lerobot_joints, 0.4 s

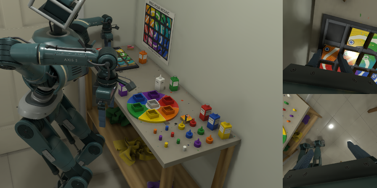R joints 1 130 6 102 131 -88 13, 361 -411 301, 0 0 -100, 0 -100 0, 110. L joints 107 129 -102 82 -101 86 -11, 82 721 36, 3 4 -100, 57 -82 -2, 53. Torso joints 330. Base. Camera 566 -1245 923, -9 84 -53, 99 15 7
{"right_j1.pos": 1.4, "right_j2.pos": 130.3, "right_j3.pos": 5.7, "right_j4.pos": 102.3, "right_j5.pos": 130.8, "right_j6.pos": -87.7, "right_j7.pos": 13.0, "right_grip.pos": 100, "left_j1.pos": 106.9, "left_j2.pos": 128.9, "left_j3.pos": -102.2, "left_j4.pos": 81.9, "left_j5.pos": -100.9, "left_j6.pos": 86.4, "left_j7.pos": -10.8, "left_grip.pos": 48, "t1.pos": 330.1, "forward.pos": 0.0, "left.pos": 0.0, "turn_left.pos": 0.0}

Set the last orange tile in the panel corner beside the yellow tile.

{"right_j1.pos": 1.4, "right_j2.pos": 130.4, "right_j3.pos": 5.8, "right_j4.pos": 102.3, "right_j5.pos": 130.9, "right_j6.pos": -87.7, "right_j7.pos": 13.0, "right_grip.pos": 100, "left_j1.pos": 108.3, "left_j2.pos": 123.5, "left_j3.pos": -98.1, "left_j4.pos": 76.5, "left_j5.pos": -98.9, "left_j6.pos": 85.6, "left_j7.pos": -19.9, "left_grip.pos": 85, "t1.pos": 329.7, "forward.pos": 0.0, "left.pos": -0.1, "turn_left.pos": 0.0}
